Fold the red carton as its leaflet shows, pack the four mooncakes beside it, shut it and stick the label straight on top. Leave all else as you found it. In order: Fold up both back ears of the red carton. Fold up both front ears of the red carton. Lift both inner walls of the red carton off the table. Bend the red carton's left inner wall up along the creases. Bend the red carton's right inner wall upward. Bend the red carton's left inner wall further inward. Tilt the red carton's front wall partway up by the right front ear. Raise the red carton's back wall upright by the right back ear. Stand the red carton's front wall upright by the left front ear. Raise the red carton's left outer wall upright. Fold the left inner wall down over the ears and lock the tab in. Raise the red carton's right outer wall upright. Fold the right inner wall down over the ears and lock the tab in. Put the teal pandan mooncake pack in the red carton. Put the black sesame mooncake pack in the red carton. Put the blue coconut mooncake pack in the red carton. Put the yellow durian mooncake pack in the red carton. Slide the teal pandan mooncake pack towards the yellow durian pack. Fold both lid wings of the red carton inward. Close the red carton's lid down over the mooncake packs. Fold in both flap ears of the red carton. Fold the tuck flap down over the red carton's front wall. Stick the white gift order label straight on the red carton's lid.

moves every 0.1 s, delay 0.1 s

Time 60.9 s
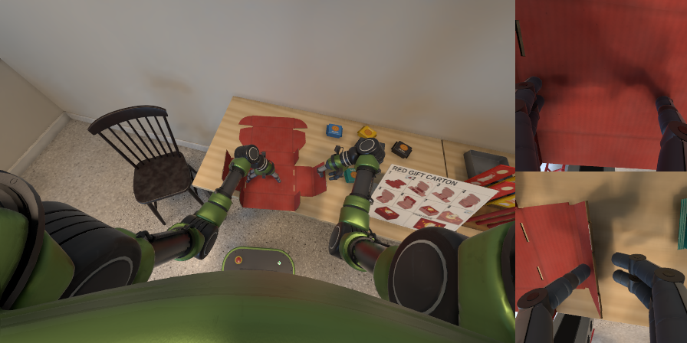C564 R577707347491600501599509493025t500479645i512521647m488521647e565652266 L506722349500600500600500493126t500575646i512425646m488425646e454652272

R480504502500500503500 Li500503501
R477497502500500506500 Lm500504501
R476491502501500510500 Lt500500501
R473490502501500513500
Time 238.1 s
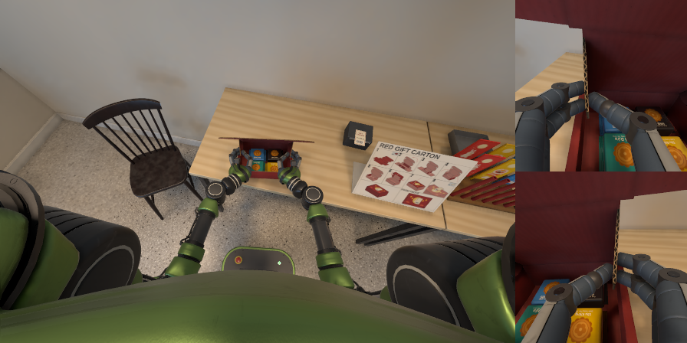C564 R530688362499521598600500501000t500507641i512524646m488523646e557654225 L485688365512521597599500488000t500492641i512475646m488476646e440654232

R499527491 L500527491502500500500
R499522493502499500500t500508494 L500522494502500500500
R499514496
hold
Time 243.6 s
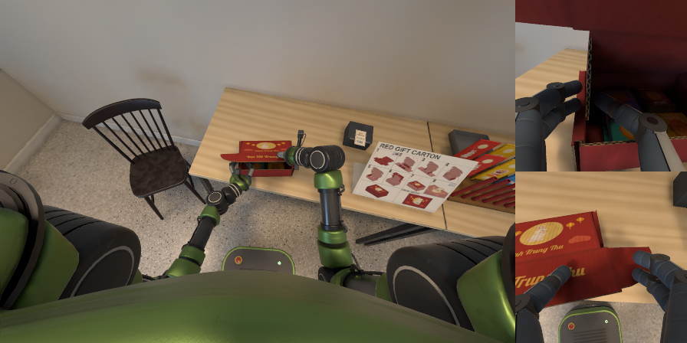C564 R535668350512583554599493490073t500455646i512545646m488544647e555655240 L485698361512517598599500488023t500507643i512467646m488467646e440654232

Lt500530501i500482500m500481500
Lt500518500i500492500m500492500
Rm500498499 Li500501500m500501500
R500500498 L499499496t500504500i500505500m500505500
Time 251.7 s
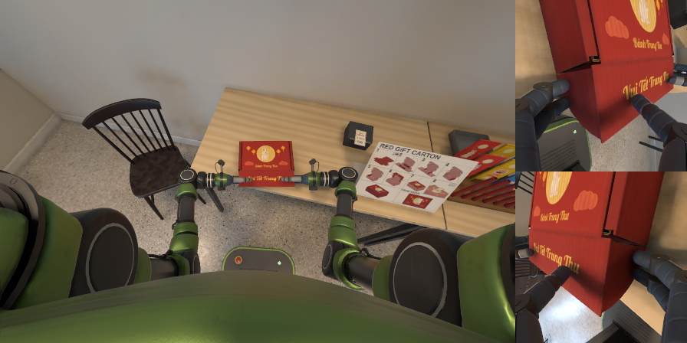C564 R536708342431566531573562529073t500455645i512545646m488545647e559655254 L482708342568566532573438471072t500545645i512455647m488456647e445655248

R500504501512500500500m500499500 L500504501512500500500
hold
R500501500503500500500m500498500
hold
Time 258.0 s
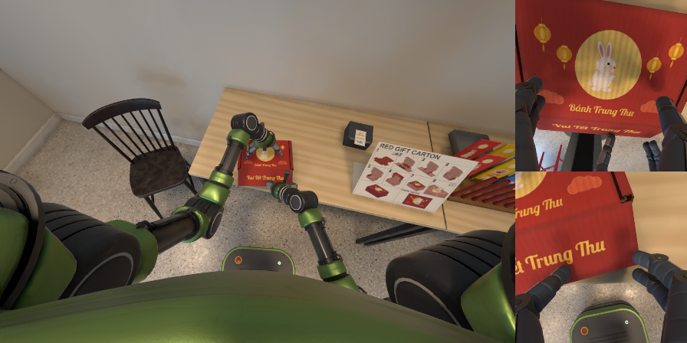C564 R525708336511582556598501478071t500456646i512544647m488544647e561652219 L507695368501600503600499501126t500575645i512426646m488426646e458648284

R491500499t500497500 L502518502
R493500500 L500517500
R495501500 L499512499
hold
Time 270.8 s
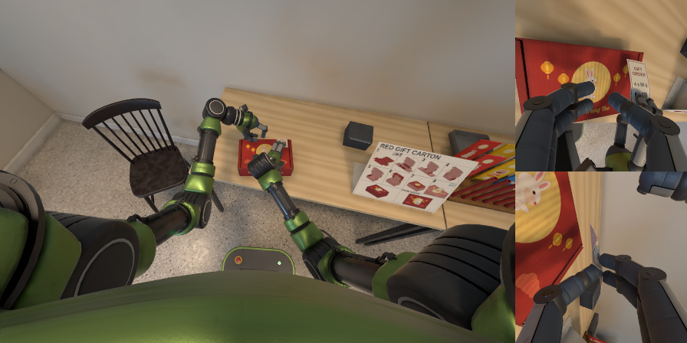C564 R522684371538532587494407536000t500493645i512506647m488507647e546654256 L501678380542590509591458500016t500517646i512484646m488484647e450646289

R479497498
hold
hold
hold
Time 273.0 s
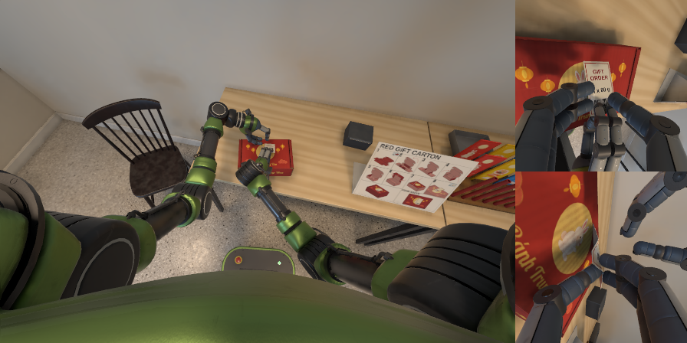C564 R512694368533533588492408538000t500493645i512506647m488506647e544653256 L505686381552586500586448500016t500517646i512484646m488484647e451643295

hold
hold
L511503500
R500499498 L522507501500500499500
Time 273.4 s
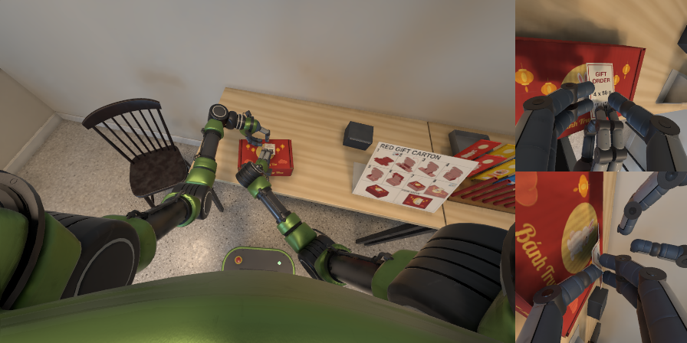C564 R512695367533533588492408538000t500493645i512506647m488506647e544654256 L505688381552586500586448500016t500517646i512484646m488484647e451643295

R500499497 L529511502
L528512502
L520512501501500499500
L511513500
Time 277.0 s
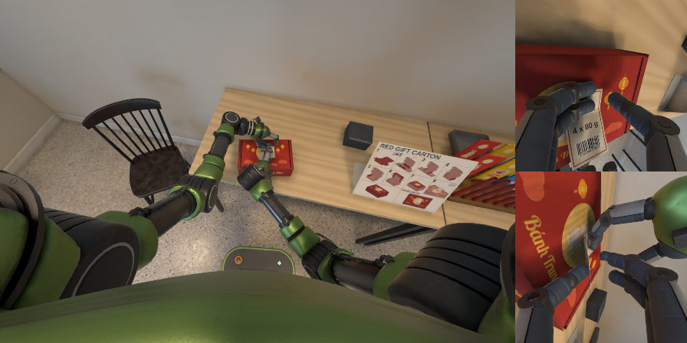C564 R512692364528535589491408539022t500477646i512516647m488516647e546654253 L516699382553585500585447499014t500517646i512486646m488486646e455640300

R519498489490485506500t500504498 Li500490503
R525498494489483508500t500504499 Li500490502m500488503
R527499496488482508500t500504500
R527499496488482508500t500504500 Li500490502
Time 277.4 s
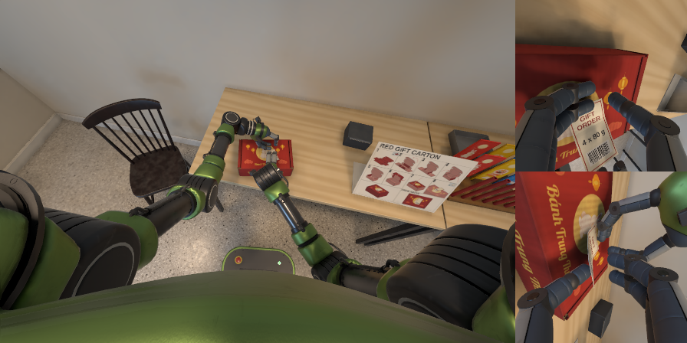C564 R517692360510546588490412547018t500480645i512516647m488516647e552655246 L516698383553585500585447499015t500517646i512485647m488485646e455640300

R526499497487482507500
R526500499487483506500t500502500 Lm500489503
R526503502486486505500
R526507507485490502500 Li500490503
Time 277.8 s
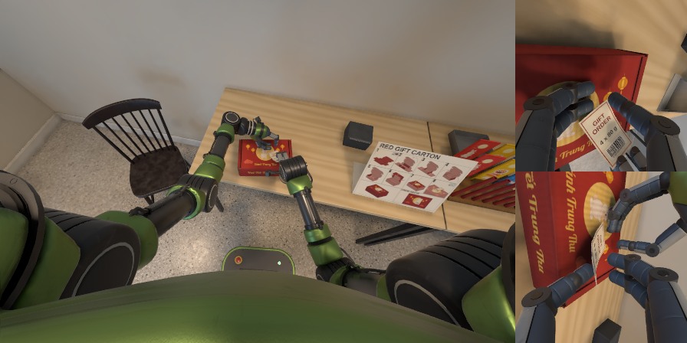C564 R526693359488559580486419558015t500484645i512516647m488516647e555655243 L516698383553585500585447499015t500517646i512484646m488484646e455640301

R524511512484494500500 Lm500488503
R519515511487497498500 L499504498
R511516508492499498500t500500501 L499503496
R505512502t500499501 L499503484
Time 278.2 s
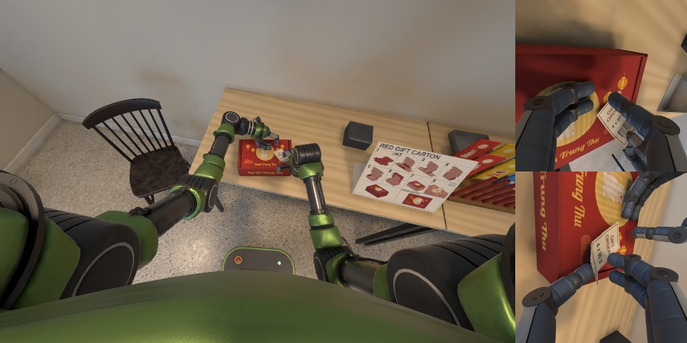C564 R533697362481571567482430569015t500484645i512516647m488516647e553655251 L516698383553585500585447499015t500517646i512484646m488484646e455640300

R501505500499501499500 L499503471
L500504460499500500500
Rt500494502 L502504459
R500502500500500500500t500493502 L508504469m500492503
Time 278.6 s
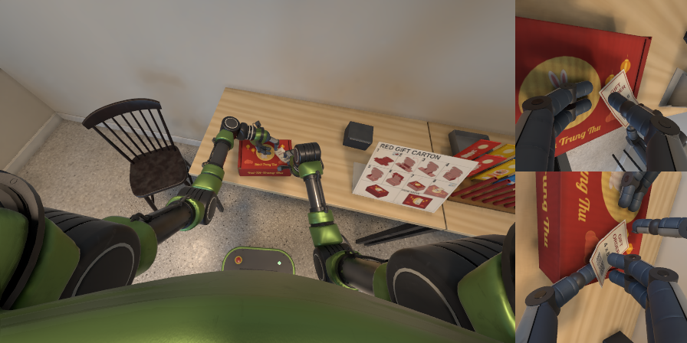C564 R534699363483573566481432570011t500488644i512516647m488516647e553655253 L516698375553585501585447499018t500517646i512482647m488482647e454644292

Rt500492502 L513505483i500494501
Rt500491503 L513505503m500493502
Rt500491503 L510505519i500496501m500495502
Rt500490503 L505505531i500497501
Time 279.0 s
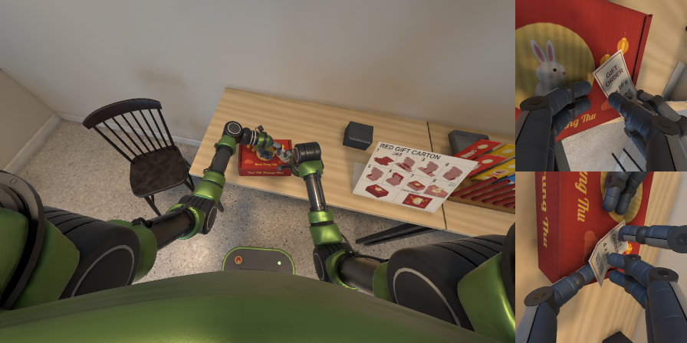C564 R535698363482573566481431570013t500486644i512516647m488516647e554655254 L519698371553585500585447499019t500517646i512480647m488481647e454647287

R500503499 L500505535i500497502m500495502
Rt500489503 L489504527i500497502m500495502
L479504515
Rt500488503 L477503498m500493502
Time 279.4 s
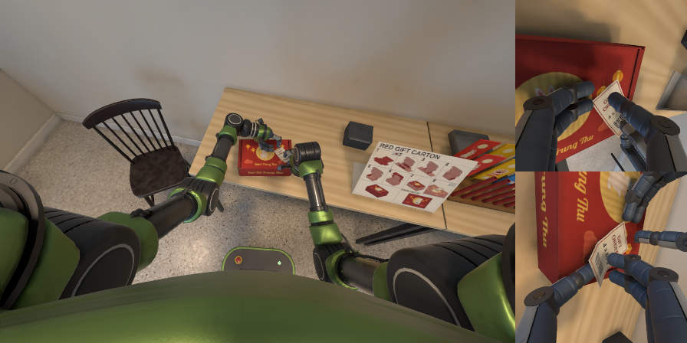C564 R534698363482573566481431570013t500486645i512516647m488516647e553655254 L518698381553585500585447500015t500517646i512484647m488485647e456641298

L481503483
Rt500487503 L489503470
Rt500487503 L495502463i500494501
Rt500487503 L498497465
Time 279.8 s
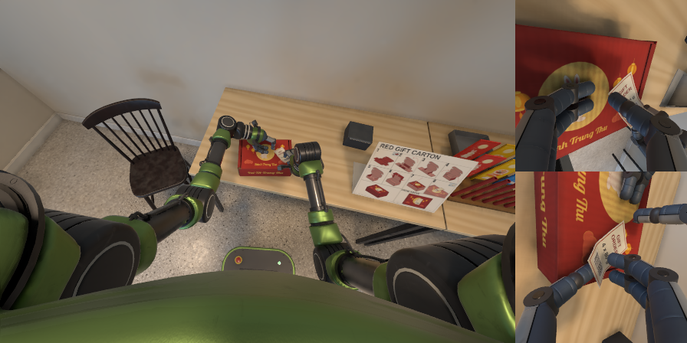C564 R534698363482573566481431570014t500485645i512516647m488516647e553655253 L512698376553585501585447499015t500517646i512484647m488484647e453644294

R500503498t500486503 L499490472
R500499496502500501500 L497480487500500501500m500494501
R501492494505500501500t500486503 L493471501501499503500i500502500m500499500
R501482490510500503500t500487503 L486466514503498505500i500504499m500504498
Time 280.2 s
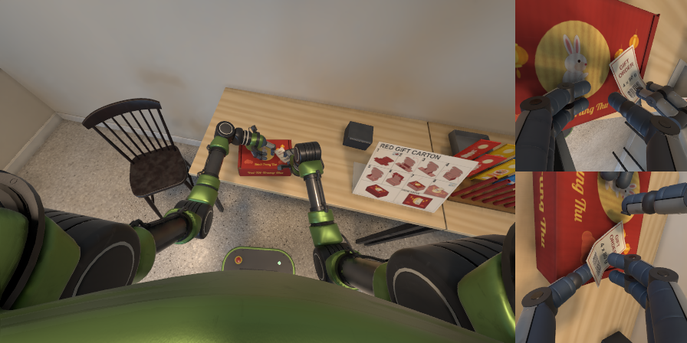C564 R534697363482572567482430570017t500482645i512516647m488516647e553655253 L511694368552585501585448500021t500517646i512479648m488478649e451649283

R501472487514500503500 L481464521504498507500m500506498
R501465486517500504500t500496501 L477463525505497508500i500503499
R501465486517500504500t500501500 L477465524505497508500
R500475491512500503500t500504500 L483475518
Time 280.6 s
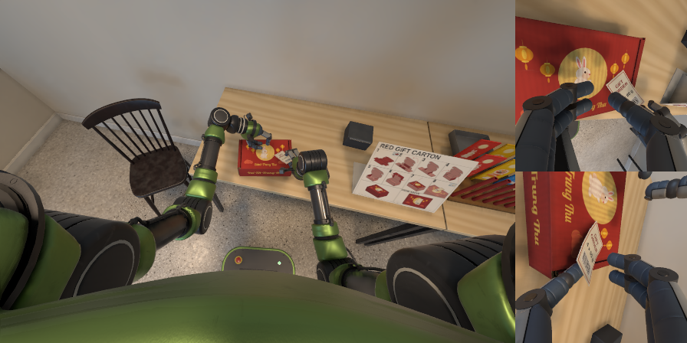C564 R534688359479560577484420558028t500471648i512516647m488516647e555655243 L505682375545589506589455500017t500517646i512483647m488483647e451648286

R500487495t500507499
Rt500508499
Rt500508498
Rt500506498
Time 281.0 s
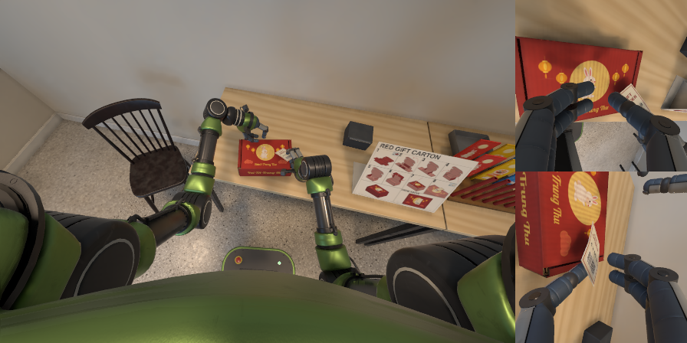C564 R535683358478553582486415551021t500478647i512516647m488516647e556655237 L501678379542590509591458500016t500517646i512484647m488484647e450646289

Rt500505498
hold
R499500498t500502499
hold
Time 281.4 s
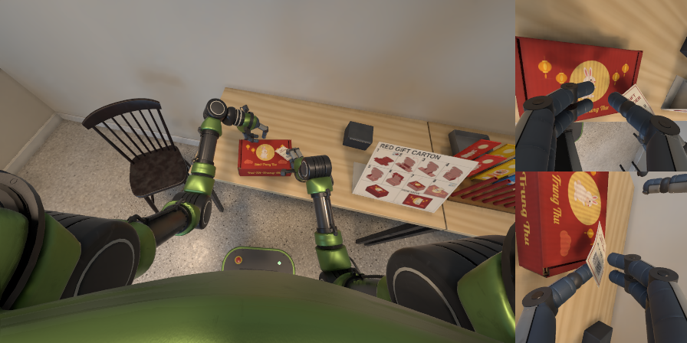C564 R535683358478553582486415551015t500484645i512516647m488516647e556655237 L502678379542590509591457500016t500517646i512484647m488484647e450646289

hold
hold
hold
R488501503501509500500t500499500 L502500500499501499500
R477503507501517499500 L503501500498501498500
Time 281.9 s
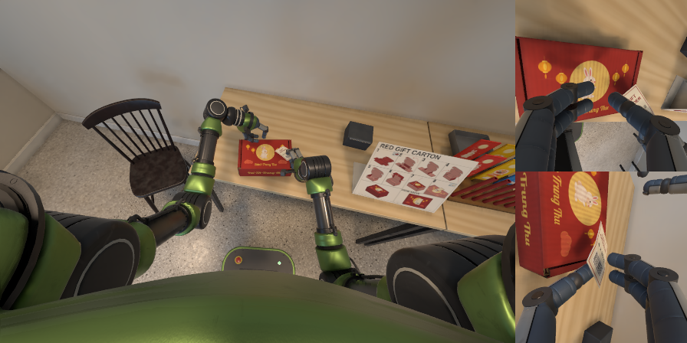C564 R534683357478553582486415551015t500484645i512516647m488516647e556655237 L502678379542590509591457500016t500517646i512484647m488484647e450646289

R467504510501523498500t500499501 L504502501498502496500
R466504511501524498500t500499501 L504503501497501496500
R465505511501524498500 L504503502497501496500
R466505510501524498500 L505502502497501496500
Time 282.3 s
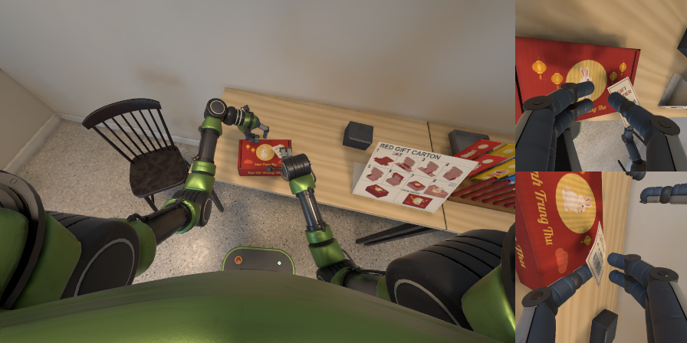C564 R526685361498553585496415553016t500483645i512516647m488516647e555655242 L503679379546589506589454500016t500517646i512484647m488484647e450645291

R467505510501524498500 L505503501498502496500
R469505510500523498500 L505504501498502496500
R475508508500519498500 L504506500498501497500
R481512505500513499500 L503509500498501498500
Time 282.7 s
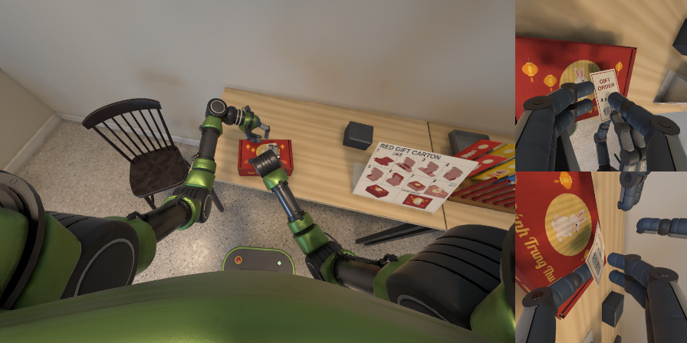C564 R515687365524551582509414551016t500483646i512516647m488516647e547654254 L505680380550587502587450500016t500517646i512484647m488484647e451644293

R490515502500507500500 L502512499
R496515500 L501514499
R500513499 L501514498
R501511499 L501513499
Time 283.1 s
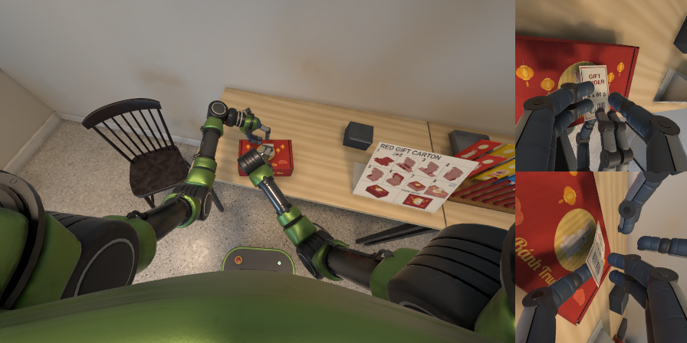C564 R511692366534551579514414550016t500483646i512516647m488516647e543653259 L506684380551586500586449500016t500517646i512484647m488484647e451643294

R501507499500500500500 L500509499
L500505499
L500501499
hold
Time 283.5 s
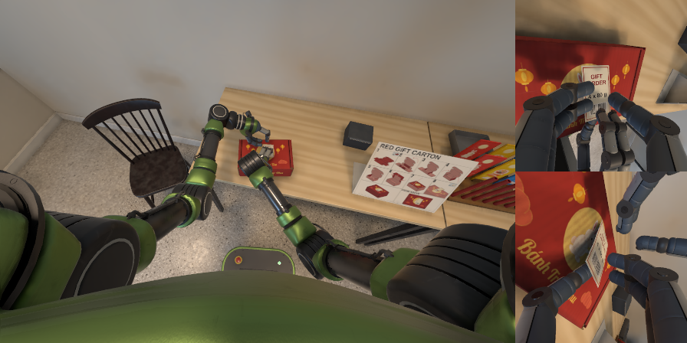C564 R511695366534551579514414550016t500483646i512516647m488516647e543653259 L505688380551586500586449500016t500517646i512484647m488484647e451643295

hold
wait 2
R502500498501499500500 L510504499500500499500
R503500498t500500499 L520508500
R505501497502498500500 L528511500500500498500
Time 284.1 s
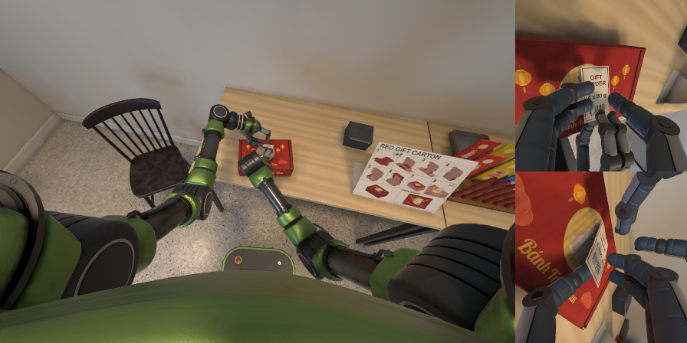C564 R511695366534551579514414549016t500483646i512516647m488516647e543653259 L507689380552586500586448500016t500517646i512484647m488484647e451643295

R505501497 L528512501
R505501497 L521514500
L512515500
R501499499500499500500 L505515499
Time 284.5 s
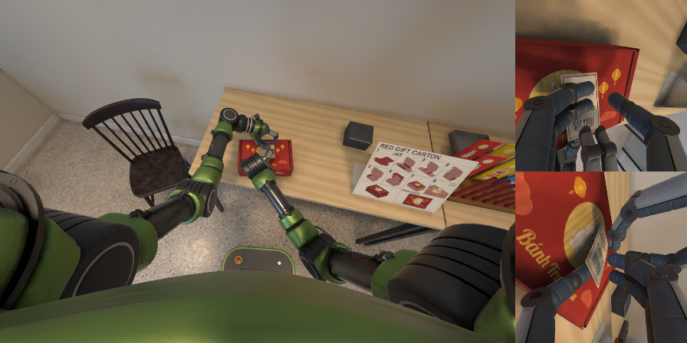C564 R512695365532550580513413548016t500483645i512516647m488516647e544653257 L515693381553585500585447500016t500517646i512484647m488484647e454642297

Rt500500501 L501513499
L500512499
L500511499
L500511499
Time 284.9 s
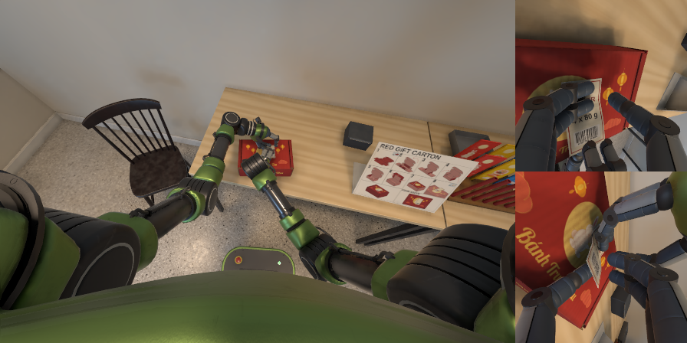C564 R513695365532550581513414549016t500483645i512516647m488516647e545654257 L516698381553585500585447500015t500517646i512484647m488485646e455641298

L500511498
L500510498i500497501m500496502
Li500495502m500494503
Li500493503m500492504
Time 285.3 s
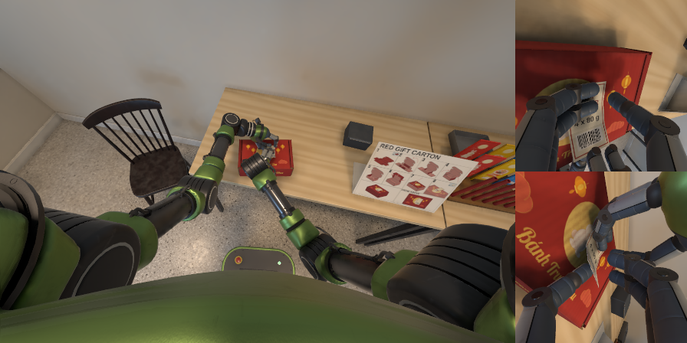C564 R513695366532550581513413548017t500482646i512516647m488516647e545654258 L516700382553585500585447500010t500517646i512490644m488490644e455640300

Li500491504m500490504
Rt500501499 Li500489504m500488505
Li500488505m500487505
Li500487505m500485505
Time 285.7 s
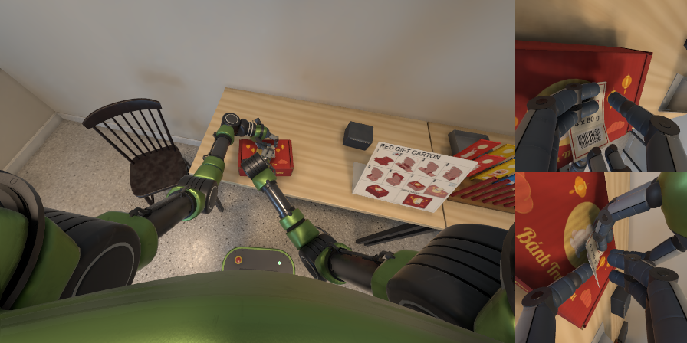C564 R513695366532550581513413548017t500482646i512516647m488516647e545654258 L516700382553585500585447500010t500517646i512490644m488490644e455640300

Rt500502499 Li500486505m500484505
Li500485505m500483505
Li500484505m500483506
Li500484505m500482506
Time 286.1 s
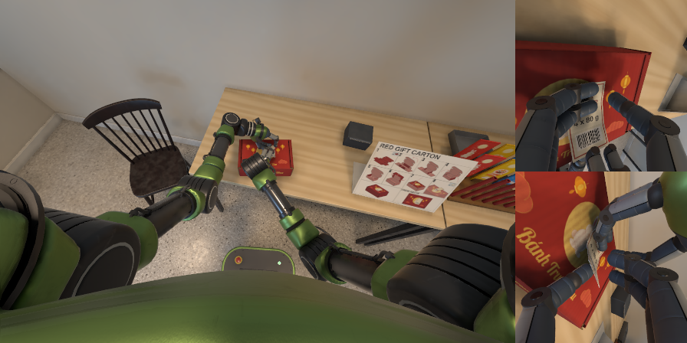C564 R513695366532550581513413548016t500483645i512516647m488516647e545654258 L516699382553585500585447500011t500517646i512488645m488489645e455640300

Li500483505m500481506
Li500483505m500481505
Li500482505m500480505
R499500497 Lm500479505
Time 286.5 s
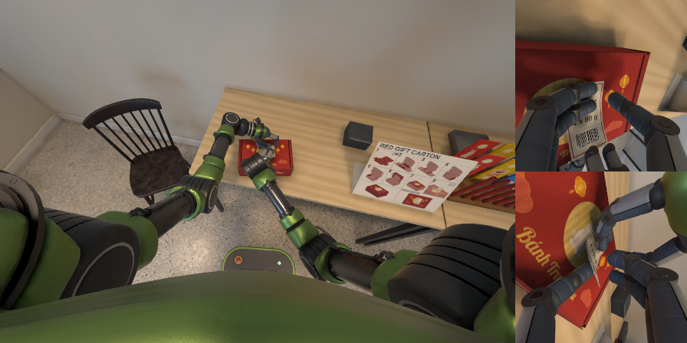C564 R513695366532550581513413548016t500483645i512516647m488516647e545654258 L516699382553585500585447500012t500517646i512487646m488488646e455640300

R498500494 Li500481504
R497500490 Lm500478505
R496500489t500499501 Li500481504
R496500488 Li500481505m500478505
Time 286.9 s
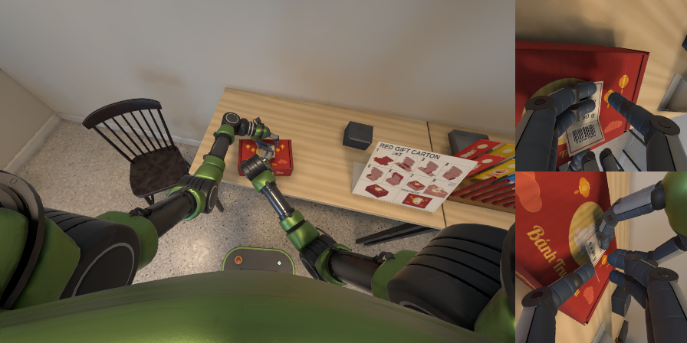C564 R512695364532550581513413548015t500484645i512516647m488516647e545654257 L516699382553585500585447500013t500517646i512486646m488486646e455640300

R495500489 Li500480505m500478505
R496500491 Lm500477505
hold
Li500480505
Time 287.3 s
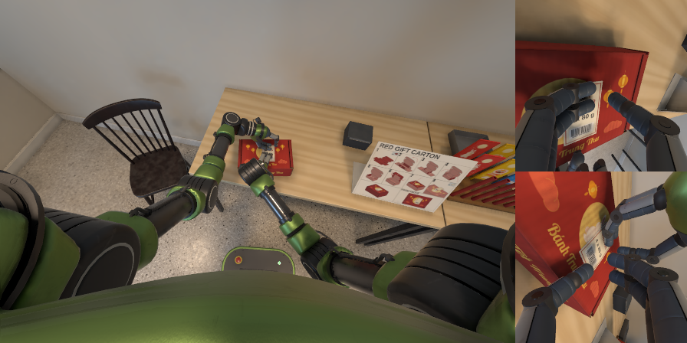C564 R510695361532550581513413548016t500482646i512516647m488516647e546654255 L516699382553585500585447500014t500517646i512486646m488486646e455640301

R500500500 Li500479504m500477504
Lm500476504
R500500500
Li500479504
hold
R500500501 Lm500476505
R500501502
hold
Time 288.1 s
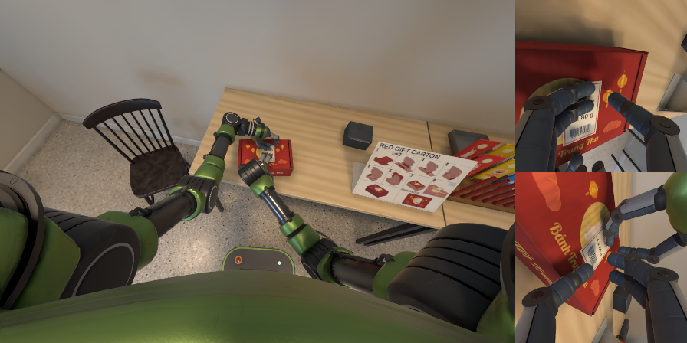C564 R510695360532550581513413548016t500482646i512516647m488516647e546654255 L517698382553585501585447500015t500517646i512485646m488485646e455640300

hold
Li500479505
Lm500475505
R501499500500499500500
R507498499499493501500
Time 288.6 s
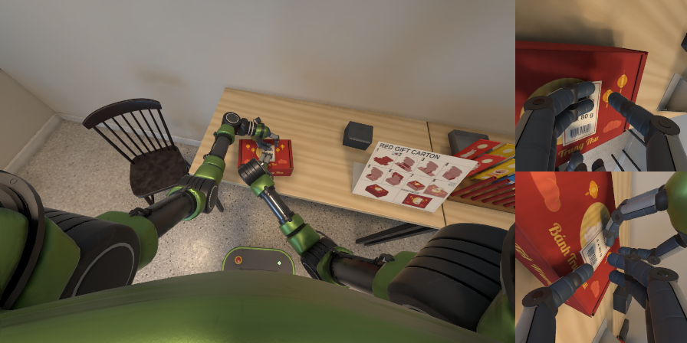C564 R510695361532550581513413548016t500482646i512516647m488516647e546654255 L517698382553585500585447500015t500517646i512484646m488485646e455640301

R515498499497486501500 Li500479504
R522497498495481502500
R524496498495479502500
R524496498495479502500
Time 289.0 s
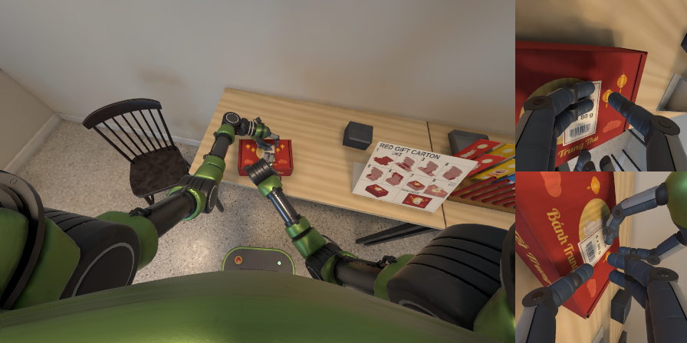C564 R514695360521552583507415552016t500482646i512516647m488516647e550655251 L517698382553585501585447500015t500517646i512484647m488484647e455640300

R523497498495479502500
R523497499495479502500
R523497500495479502500
R524498501494481501500
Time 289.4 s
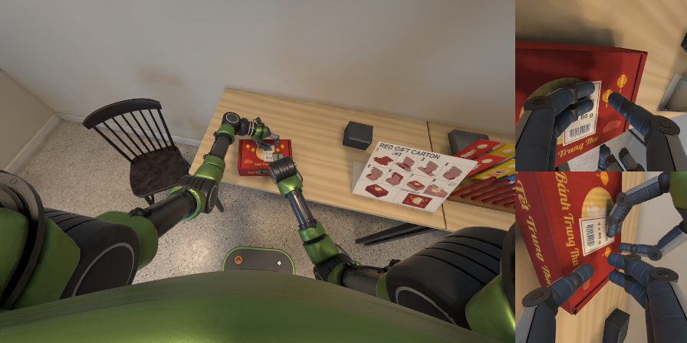C564 R521693360498558582496418558016t500482646i512516647m488516647e554655245 L516698382553585501585447500015t500517646i512484647m488484647e455640301

R524501505491484500500
R524506510488489498500
R522511514486494497500 L498511497
R516516512489498497500 L497508497i500479504
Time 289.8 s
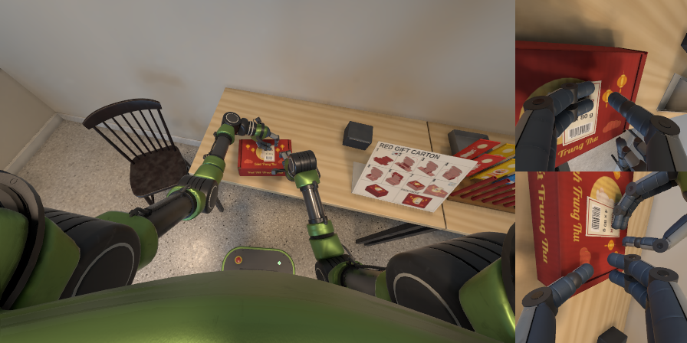C564 R529694361482565574484424563016t500482646i512516647m488516647e554655247 L516698383553585501585447500016t500517646i512484647m488484647e455640301

R509516507493500498500 L496505496
R504512502 L496505487m500475504
R501506500t500499500 L496506477m500476504
Rt500496501 L497507467i500483503
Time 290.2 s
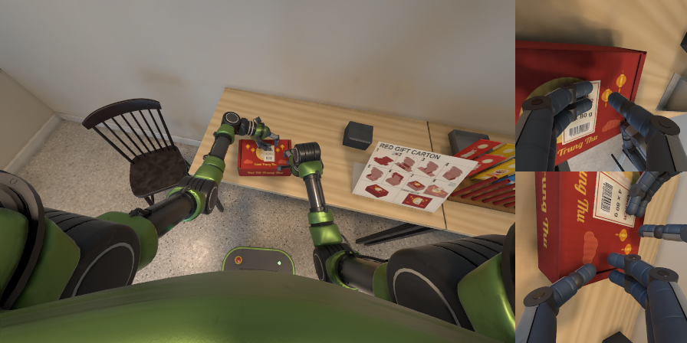C564 R534698363482573566481431570013t500486644i512516647m488516647e553655253 L516698381553585501585447500019t500517646i512480648m488481648e454641299

Rt500494502 L499509464i500486503m500481503
R499502500500500500500 L503510466i500488503m500484503
Rt500492503 L507510472i500490502m500485502
Rt500492503 L511510485i500492502m500487502
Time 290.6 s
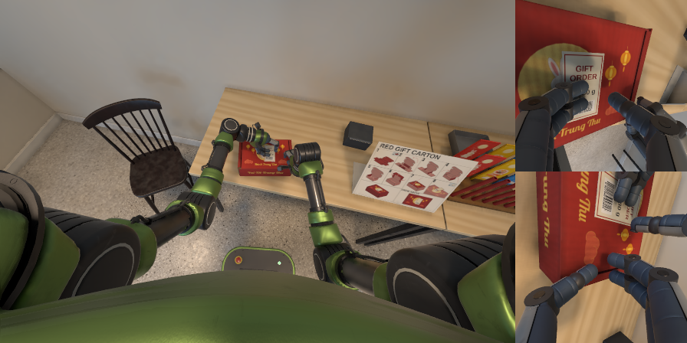C564 R534699363482573566481432570012t500487644i512516647m488516647e553655254 L516697373553585502585447499022t500517646i512477648m488477648e453647289

Rt500491503 L513510499i500493502m500488502
Rt500490503 L510510512i500495501m500490502
Rt500490503 L507510522i500496501m500493502
Rt500490503 L503509528i500496502m500493503
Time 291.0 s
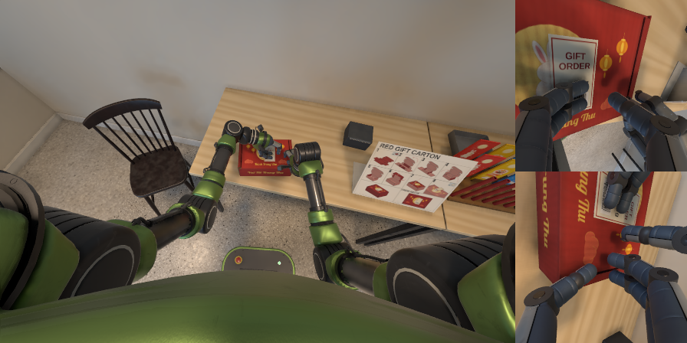C564 R535698364482573566481431570013t500486645i512516647m488516647e554655255 L519697371552585500585448500022t500517646i512478648m488477648e455647289

Rt500489503 L500508529i500496502m500493503
L492507522i500496502m500492503
R500504499t500488503 L484506513m500492503
Rt500488503 L478506503
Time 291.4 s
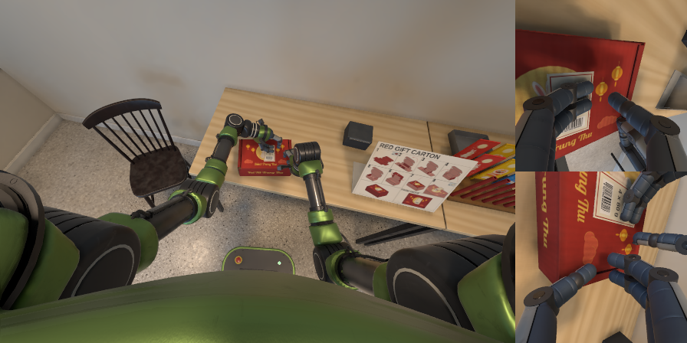C564 R534698363482573566481431570013t500486645i512516647m488516647e553655254 L519698380553585500585447500017t500517646i512483647m488483647e456641298

Rt500487503 L478505494i500493502
L484505484m500489503
Rt500486504 L491505475
L496505468
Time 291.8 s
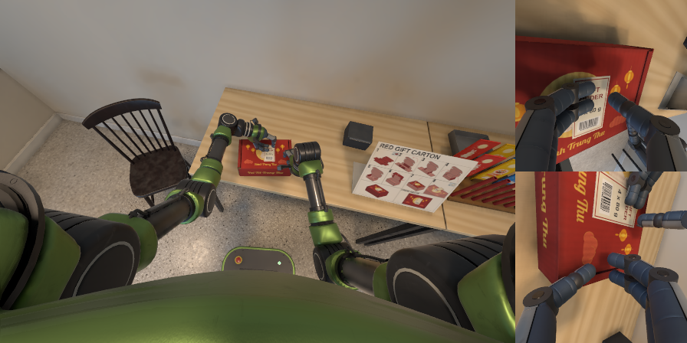C564 R534698363482573566481432570014t500485645i512516647m488516647e553655254 L513698380553585501585447500015t500517646i512485647m488485647e453642297

Rt500486504 L499504466
L500498471i500493501m500489502
R500504498t500486504 L500491479i500493501
R501500497502500500500 L497481492500500501500
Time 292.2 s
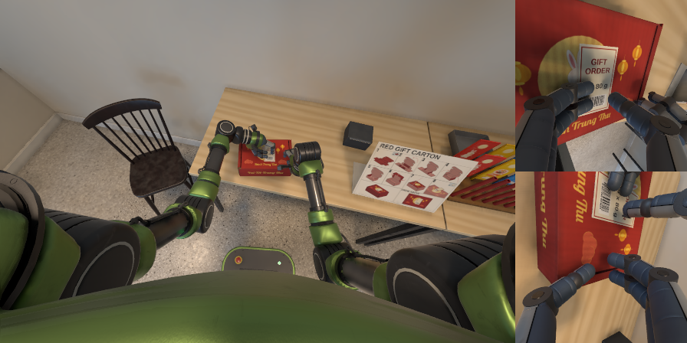C564 R534698363482573566481431570015t500484645i512516647m488516647e553655254 L512698370553585501585447500017t500517646i512483647m488483648e452648286

R501493494505500501500t500485504 L493472503502499502500i500501500m500495501
R501483490510500503500t500486503 L486466514503498505500i500505499m500506499
R501473487514500504500 L482464520504498507500i500506499m500509498
R501466486517500505500t500495500 L478463525505497508500
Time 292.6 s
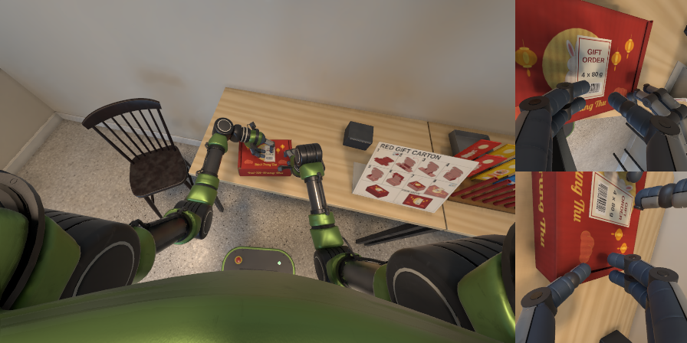C564 R534696362481569569482428567023t500476648i512516647m488516647e554655249 L510690369551586502586449500022t500517646i512479648m488475649e451649283

R501465487517500504500t500508498 L478466524505497508500m500505498
R500475490512500503500t500512497 L484476517
L492488508
hold
